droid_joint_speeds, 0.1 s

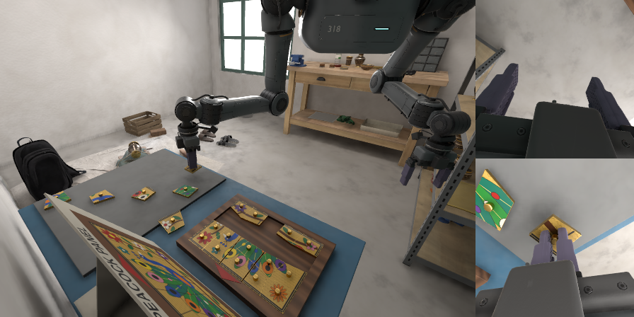R joints -10 -6 48 110 23 -99 -12, 217 -518 67, 0 0 -100, -85 -53 0, 11. L joints -40 -4 3 127 15 -87 -20, 200 275 52, 0 0 -100, 0 -100 0, 94. Torso joints 488. Base. Camera 902 -251 496, -86 -12 -49, -14 99 0

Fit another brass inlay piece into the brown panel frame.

[-0.17, 0.02, -0.57, 0.18, -0.18, -0.02, 0.09, 1.00, 0.01, 0.00, 0.00, 0.00, 0.00, 0.00, 0.00, 0.00, 0.000, 0.000, 0.000, 0.00]
